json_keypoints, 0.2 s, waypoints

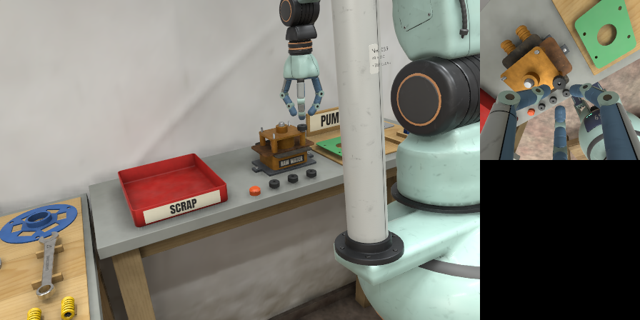R 379 2 147, -1 0 -100, -91 -42 1, 34, tips 0 -25 146, 22 13 147, -21 13 146. Base. Camera -411 515 408, 86 -35 -38, -41 -91 -9
{"arm": {"points": [380.6, 1.6, 266.8, 403.6, 13.5, 146.6, 354.5, -9.4, 147.1], "thumb": [0.0, -25.1, 146.2], "index": [21.7, 13.0, 146.6], "middle": [-21.4, 12.7, 146.3]}, "base": [0.0, 0.0, 0.000]}

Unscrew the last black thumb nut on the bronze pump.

{"arm": {"points": [385.4, -0.2, 256.8, 411.5, 6.6, 136.7, 358.2, -6.2, 136.9], "thumb": [0.0, -24.9, 146.3], "index": [22.4, 12.8, 146.0], "middle": [-21.6, 13.1, 146.3]}, "base": [0.2, 0.4, 0.000]}
